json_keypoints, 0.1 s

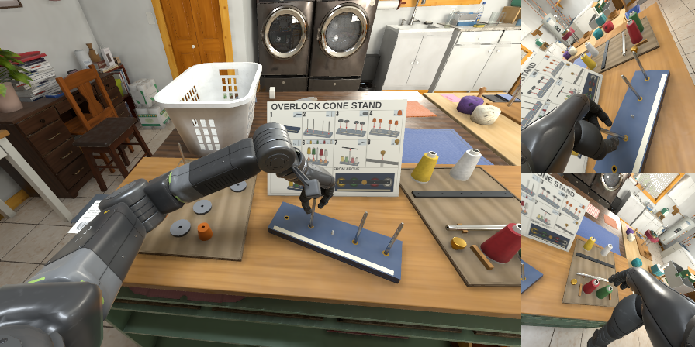R 468 -315 1115, 0 0 -100, 100 0 0, 96, tips 15 -12 123, 21 106 124, 4 106 125, -13 107 122, -28 104 102. L 509 92 919, 1 -1 -100, -77 64 -1, 10, tips 15 -29 124, 15 -64 126, 6 -43 73, -10 -40 66, -21 -39 60. Base. Head 25 35. Camera 117 37 1338, 69 35 -63, 43 -90 -4
{"right": {"points": [467.9, -315.2, 1235.2, 410.3, -314.9, 1115.1, 526.3, -315.0, 1115.4], "thumb": [15.0, -12.0, 123.1], "index": [21.1, 105.6, 124.2], "middle": [3.9, 106.3, 125.3], "ring": [-12.5, 106.7, 121.6], "little": [-28.1, 104.4, 102.2]}, "left": {"points": [507.9, 92.6, 1039.3, 497.4, 101.4, 919.2, 520.1, 82.3, 919.4], "thumb": [15.4, -29.2, 124.3], "index": [15.4, -64.4, 125.8], "middle": [6.4, -43.3, 72.6], "ring": [-9.8, -40.2, 65.8], "little": [-21.0, -38.8, 60.0]}, "base": [0.0, 0.0, 0.000], "head": [0.442, 0.604]}

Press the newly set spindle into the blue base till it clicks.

{"right": {"points": [468.0, -315.4, 1235.1, 410.3, -315.1, 1115.0, 526.3, -315.1, 1115.2]}, "left": {"points": [508.0, 92.6, 1030.5, 496.9, 102.5, 910.5, 519.8, 83.2, 910.5], "thumb": [15.5, -29.3, 124.3], "index": [15.8, -65.0, 125.8], "middle": [6.3, -43.5, 74.3], "ring": [-9.8, -40.3, 65.8], "little": [-20.7, -38.7, 60.0]}}
